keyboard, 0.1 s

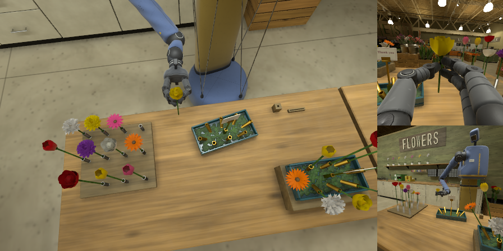R -54 749 392, 7 -17 -98, -100 0 -7, 0, tips 0 -10 176, 15 11 178, -15 11 178. Base. Camera 1711, -1 94 35, 100 1 0

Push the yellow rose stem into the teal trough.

> d22 f2 w7 k2 q3
